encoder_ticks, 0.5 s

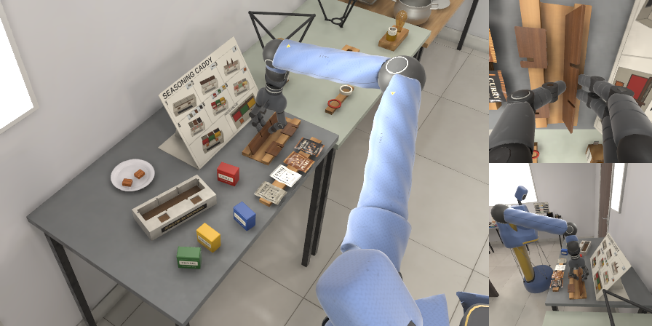R joints 28 110 -51 80 -65 21 93, 393 -1037 48, 10 -3 -99, 94 -33 11, 18, tips 0 -19 175, 15 21 177, -15 21 178. Torso joints 608. Base. Camera 217 375 1333, 12 -68 -72, -98 -18 0
2362,3305,1473,2961,1308,2286,3101,18,0,-19,175,15,21,177,-15,21,178,608,0,0,2048

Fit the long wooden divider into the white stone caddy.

2263,3272,1595,2895,1196,2287,3051,7,0,-15,176,15,14,178,-15,14,178,608,0,0,2048
